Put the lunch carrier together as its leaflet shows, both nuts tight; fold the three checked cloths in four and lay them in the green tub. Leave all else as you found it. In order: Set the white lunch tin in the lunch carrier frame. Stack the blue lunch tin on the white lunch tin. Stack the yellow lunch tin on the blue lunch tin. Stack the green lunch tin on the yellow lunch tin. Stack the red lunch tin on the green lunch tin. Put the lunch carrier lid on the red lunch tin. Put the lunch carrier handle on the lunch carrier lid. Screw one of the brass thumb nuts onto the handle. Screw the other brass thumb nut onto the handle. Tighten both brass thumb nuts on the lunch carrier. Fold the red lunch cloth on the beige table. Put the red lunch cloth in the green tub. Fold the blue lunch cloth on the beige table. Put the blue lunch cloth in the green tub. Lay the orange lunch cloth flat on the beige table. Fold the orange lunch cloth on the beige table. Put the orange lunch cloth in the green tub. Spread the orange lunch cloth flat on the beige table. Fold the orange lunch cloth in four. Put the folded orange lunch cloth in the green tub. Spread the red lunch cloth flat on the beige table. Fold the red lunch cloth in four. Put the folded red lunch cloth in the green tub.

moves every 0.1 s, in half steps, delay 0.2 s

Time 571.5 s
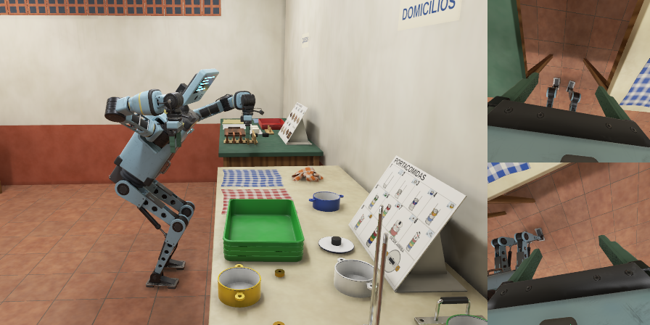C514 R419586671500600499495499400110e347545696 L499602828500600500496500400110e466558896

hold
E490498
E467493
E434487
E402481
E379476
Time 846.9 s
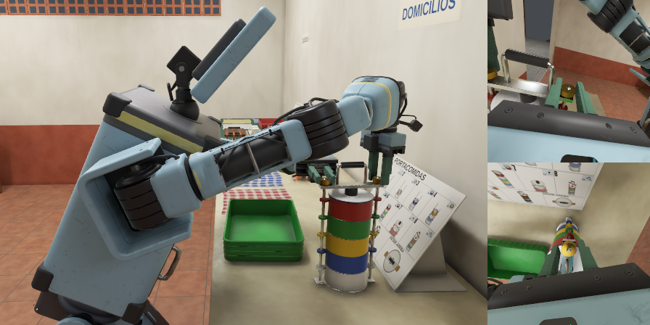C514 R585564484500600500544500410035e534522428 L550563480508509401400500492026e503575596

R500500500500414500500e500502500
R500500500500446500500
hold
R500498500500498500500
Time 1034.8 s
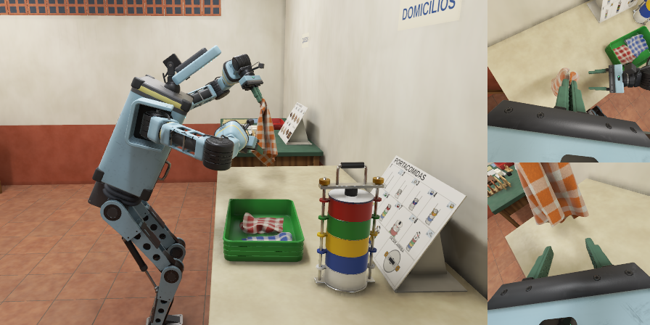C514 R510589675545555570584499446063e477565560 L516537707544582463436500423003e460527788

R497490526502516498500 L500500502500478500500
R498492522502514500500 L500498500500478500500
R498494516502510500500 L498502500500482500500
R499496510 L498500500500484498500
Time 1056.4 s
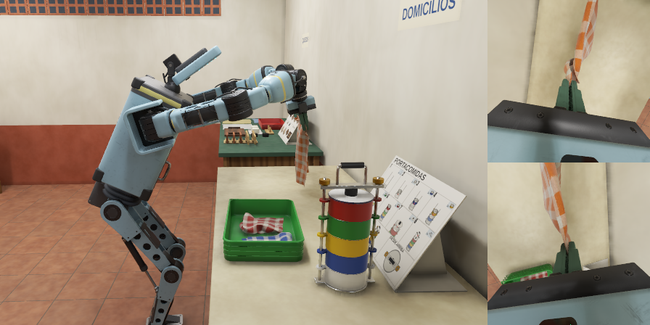C514 R562559647525596511596474507002e491529595 L558555696527594481404526493003e479527741

hold
hold
hold
hold
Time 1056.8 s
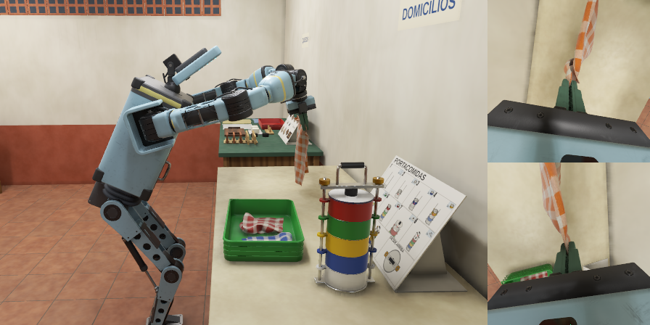C514 R562559647525596511596474507002e491529595 L558555696527594481404526493003e479527741

hold
hold
R496496502 L496502500498498500500
R494494503 L492502499496498500500
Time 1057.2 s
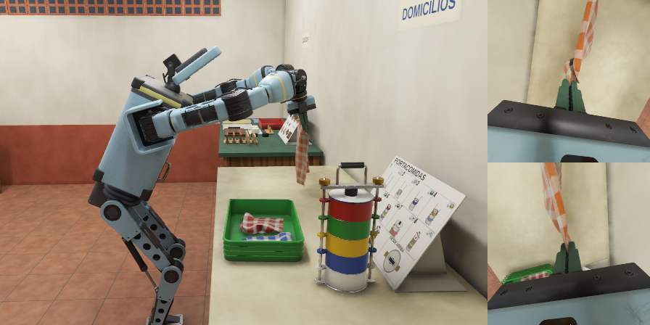C514 R562559647525596511596474507002e491529595 L558555696527594481404526493003e479527741

R487490507502500502500 L486504499494496499500
R481486512502502504500 L480506498490494501500e495506544
R474482515502502504500 L474508495486492501500
R472480519503502506500 L470508495484492500500
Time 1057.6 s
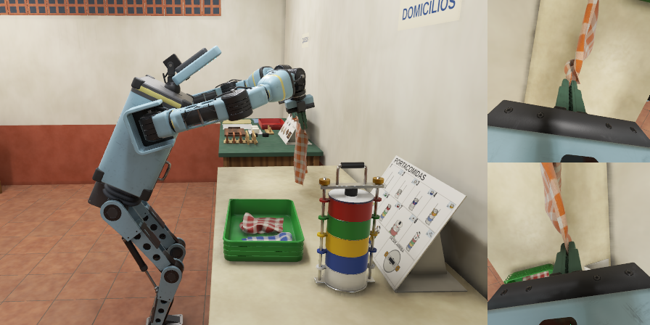C514 R559557649524597511597476506002e491528594 L555556695528593477404526488003e478529748

R470480517505502507500 L468508495484490500500
R472480519505502507500 L468506495484490500500
R472480517503502506500 L468508495484492500500
R470480519503502506500 L470508495484492502500
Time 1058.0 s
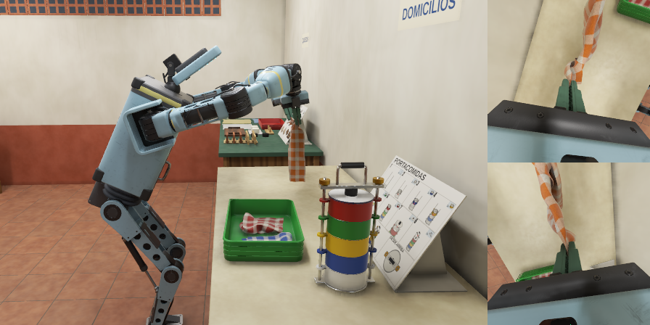C514 R553553653520597514598480504002e490526594 L548557694530590469405524478003e477532760

R470480517503502506500 L470508497484490502500
R472480517503502506500 L470508495484490500500
R472480517503502506500 L470508495486492501500
R470480519503502506500 L470508497486492501500e486512535
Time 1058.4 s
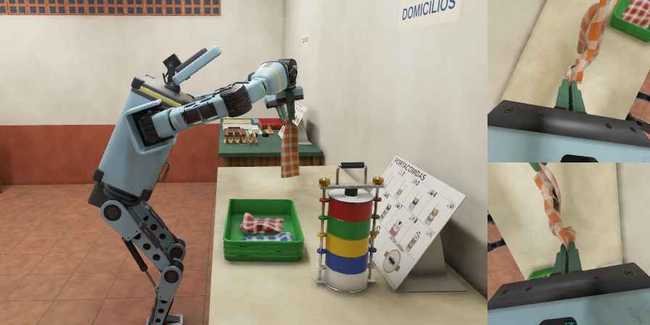C514 R547549656516597516599484502002e490525595 L542559693532586461407521469003e475536766

R470480519503502506500 L470508497484490500500e484510537
R472480517505504507500 L470508495484490500500
R472482517505504507500 L470510495484490502500
R472480517503502506500 L470506495484492500500
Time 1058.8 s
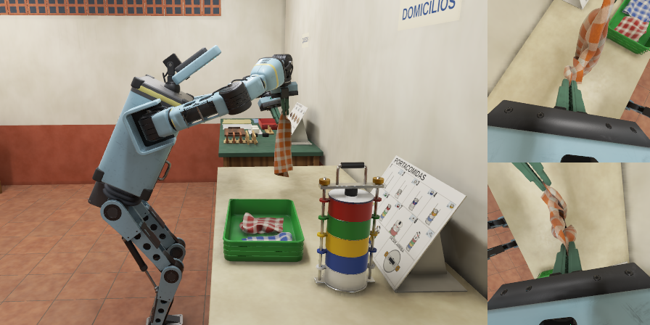C514 R540544661511598519599488499002e490522596 L535561692536581453410516460003e471540776

R472478519503502506500 L470506497484492500500
R472478519503502506500 L470508497484490500500
R470480517503502506500 L470508495484490500500
R470480515503502506500 L472508495484490500500
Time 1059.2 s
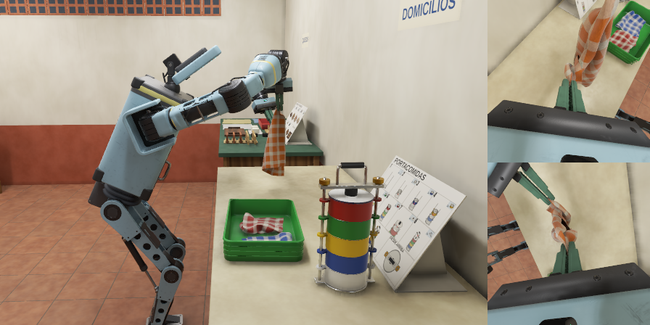C514 R534540665507597521600493497002e489520597 L528562691539575446413511451003e468544783

R472480517503502506500 L472508497484490500500
R472480519503502506500 L470508497486492501500
R474482517504502504500 L474506497486492501500
R479484512504502504500 L478506498488494501500
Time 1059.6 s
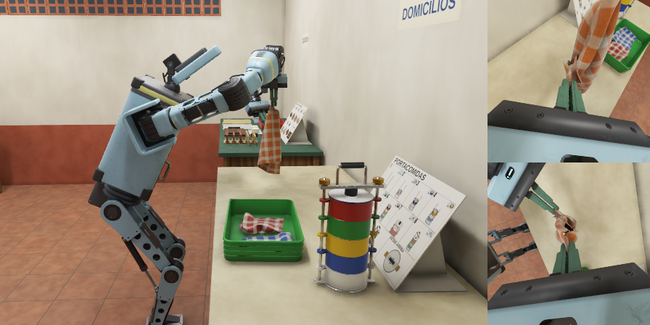C514 R527535668503597524600498495002e489519599 L522564690543568441417505444003e464548788

R485488507e494488499 L484506498492496501500
R491492505502502502500 L490504497496496502527
hold
hold
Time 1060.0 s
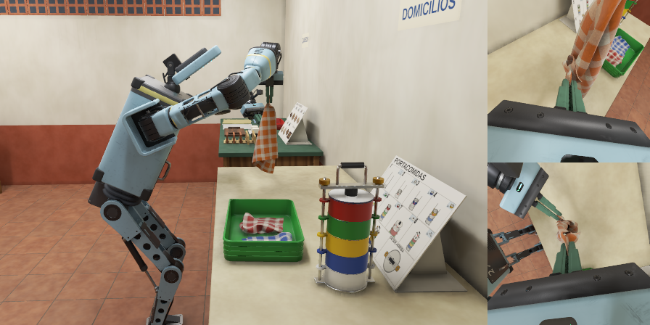C514 R524533670502597525600500494002e488517599 L518565690545565438419500441003e462550790

R500500500
L500500500500500500520
hold
hold
